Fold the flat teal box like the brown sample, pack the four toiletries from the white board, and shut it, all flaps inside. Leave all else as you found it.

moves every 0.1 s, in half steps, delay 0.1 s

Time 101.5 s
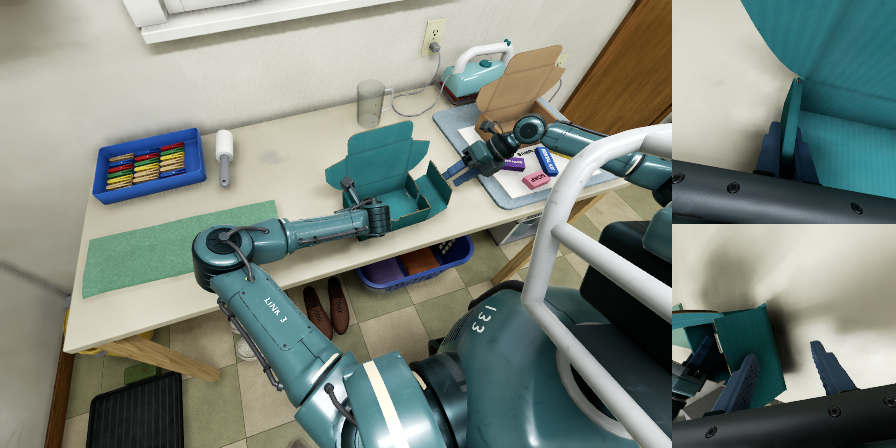C557 R570661386432573498571566525058e667619340 L506673369479576561595500532009e455605302

R456516487494508538500
R455520485496506527500
R451518483
R451502483502500499500e476494522
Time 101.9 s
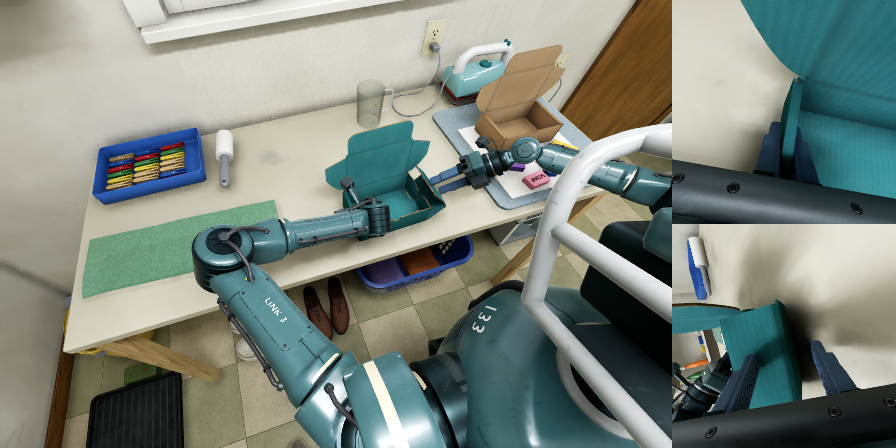C557 R561664383417555501555582519059e666625339 L506673369479576561595500532009e455605302

R452488485504498489500
R453482484506498482500
R456484487507500477500
R474490493
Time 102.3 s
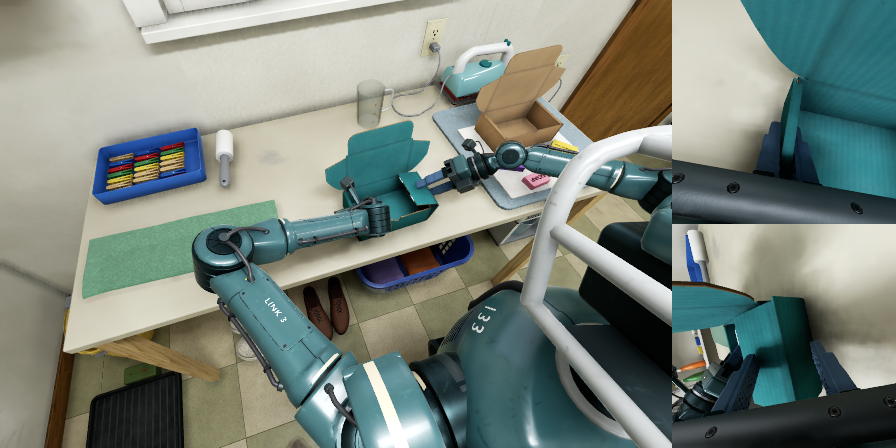C557 R551662379422562502561576522059e660620345 L506673369479576562595500532009e455605302

R490496500502500493500
hold
R498500501500500500500
R498502501
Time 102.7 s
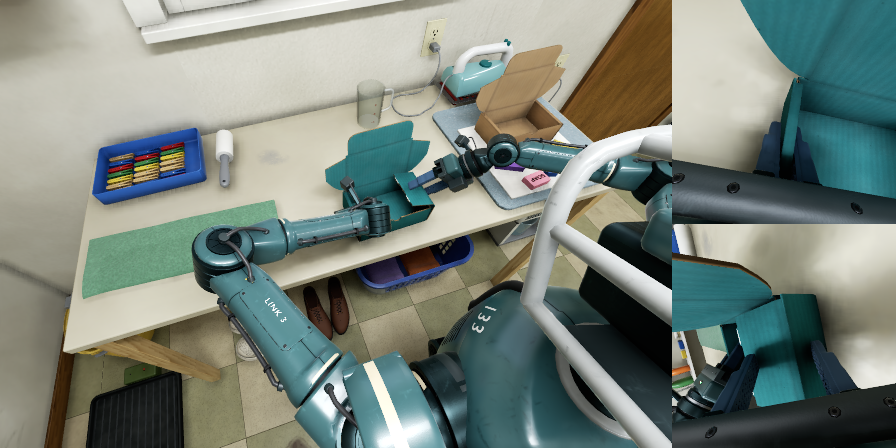C557 R549661379425566503565572523059e658619347 L506673369479576562595500532009e455605302

R498504501500500500479
R501508502502500496500
R501514502506500488500
R497512503511502473500
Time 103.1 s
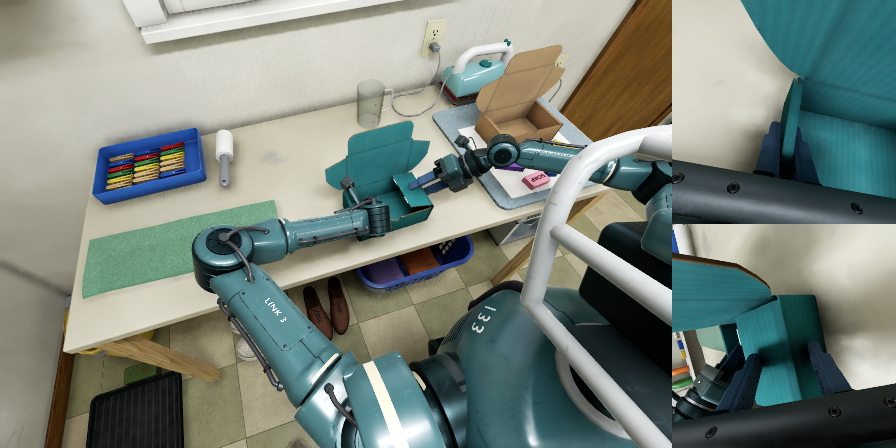C557 R549661379426568504566571524044e658618347 L506673369479576562595500532009e455605302

R494512502517504461500
R492512506525506457500
R493514511529506459500
R493514513534508462500
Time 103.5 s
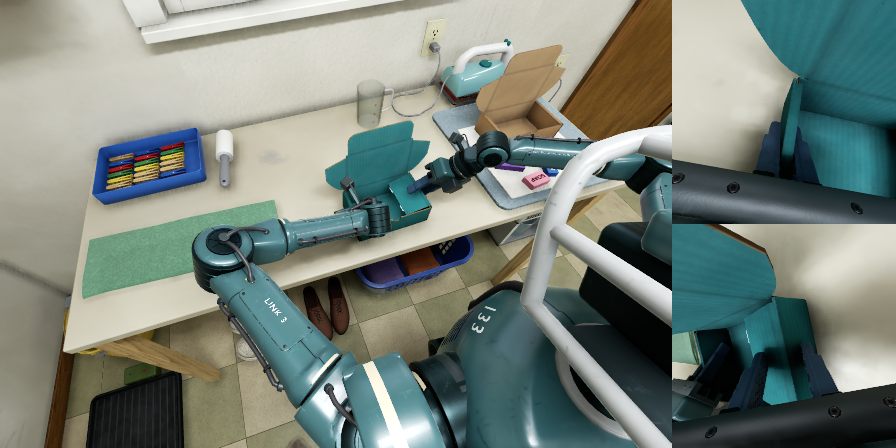C557 R549663379444581514581551529038e651613351 L506673369479576562595500532009e455605302

R493516516536508466500e439474523
R492518519540508470500
R492522522543506473497
R493522523546506478500
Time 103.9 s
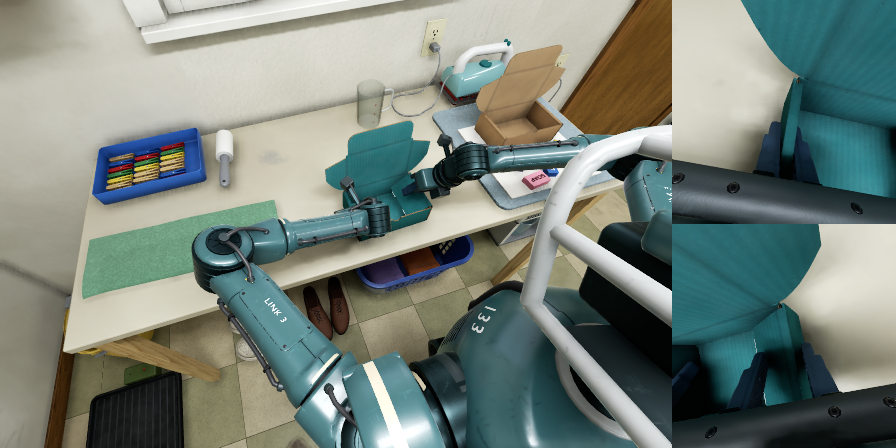C557 R547666382468585542592518534038e637608357 L506673369479576562595500532009e455605302

R493520523544504485500
R494514518529502492500
hold
hold
